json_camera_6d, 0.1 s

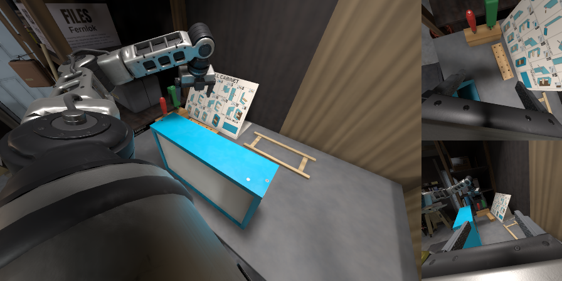R 396 73 210, -54 -59 60, 84 -39 38, 96. L -66 -177 553, -20 38 90, 93 -21 30, 110. Base. Head 50 44. Camera 542, 0 -72 -70
{"right": {"position": [0.396, 0.073, 0.210], "rotation": [-0.009, -0.713, -0.701, 0.840, -0.385, 0.382], "gripper": 0.096}, "left": {"position": [-0.066, -0.177, 0.553], "rotation": [-0.301, -0.900, 0.314, 0.932, -0.208, 0.297], "gripper": 0.110}, "base": [0.000, 0.000, 0.000], "head": [0.871, 0.769]}

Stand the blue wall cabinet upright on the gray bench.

{"right": {"position": [0.396, 0.073, 0.210], "rotation": [-0.009, -0.715, -0.700, 0.840, -0.385, 0.383], "gripper": 0.096}, "left": {"position": [-0.044, -0.171, 0.535], "rotation": [-0.338, -0.882, 0.330, 0.911, -0.218, 0.350], "gripper": 0.110}, "base": [0.000, 0.000, 0.000], "head": [0.871, 0.769]}
